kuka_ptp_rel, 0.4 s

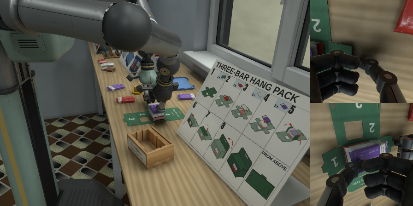R joints 87 34 -108 106 -49 8 57, 452 -17 60, -12 46 -88, -22 85 47, 0, tips 0 2 144, 23 11 108, 0 11 108, -23 11 108. L joints 87 39 -112 119 -61 -14 92, 414 125 19, 4 -14 -99, -25 96 -15, 0, tips 0 0 145, 23 -11 108, 0 -12 108, -23 -11 108. Torso joints 699. Base. Camera 428 -944 515, 1 90 -43, 100 -1 0

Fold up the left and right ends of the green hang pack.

R: SET_thumb({thumb_x 0.0, thumb_y -1.4, thumb_z 0.1})
L: PTP_REL {A1 1.10, A2 0.89, A3 1.90, A4 1.43, A5 0.00, A6 1.47, A7 0.66}
